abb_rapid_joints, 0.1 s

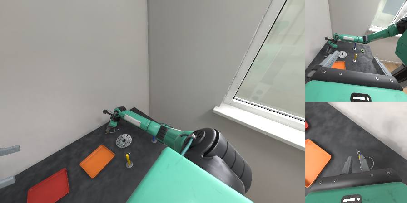R joints 35 29 -23 71 -120 67 -42, 744 -297 866, 42 45 -79, 73 -68 0, 24. L joints 42 25 -20 109 -74 85 -37, 521 67 1215, -17 -93 -31, -99 17 3, 110. Torso joints 728. Camera 110 -70 1536, 50 -65 -58, -79 -61 0
T_ROB_R: MoveAbsJ [34.7,29.0,-22.8,70.7,-119.8,66.9,-41.6], vmax, fine, tool0;
T_ROB_R: g_MoveTo 24.1;
T_ROB_L: MoveAbsJ [41.8,25.1,-19.7,108.8,-73.9,85.3,-37.1], vmax, fine, tool0;
T_ROB_L: g_MoveTo 110.0;
Set_torso [728.2];

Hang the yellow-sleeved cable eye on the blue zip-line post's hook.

T_ROB_R: MoveAbsJ [35.1,28.2,-23.3,68.7,-119.8,65.9,-42.8], vmax, fine, tool0;
